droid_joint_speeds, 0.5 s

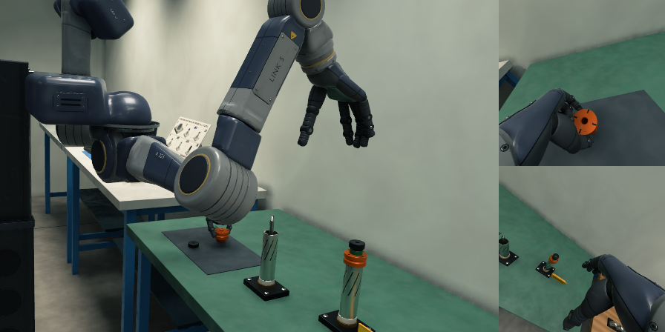R joints 80 95 -28 84 85 -116 3, 374 -459 463, 0 0 -100, 100 0 0, 96, tips 15 -12 123, 21 106 124, 4 106 125, -13 107 122, -28 104 102. L joints 62 72 -109 96 42 -37 75, 538 191 48, 7 -40 -92, -98 -18 1, 29, tips 15 -16 124, 16 -75 125, 7 -44 66, -10 -40 59, -21 -40 54. Torso joints 579. Base. Camera -160 -1034 549, 53 83 -19, 85 -53 8

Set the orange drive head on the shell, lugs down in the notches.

[0.00, 0.01, 0.00, -0.01, 0.00, 0.00, 0.00, 0.00, 0.000, 0.000, 0.000, 0.000, 0.000, 0.000, 0.000, 0.000, 0.000, 0.000, 0.000, 0.000, 0.000, 0.000, 0.000, -0.30, 0.33, 0.28, 0.23, 0.36, -0.29, 0.03, 0.85, 0.000, 0.000, 0.000, 0.000, 0.000, 0.000, 0.000, -0.002, -0.005, 0.000, -0.002, -0.002, -0.001, -0.003, -0.004, -0.002, 0.000, 0.000, 0.000]
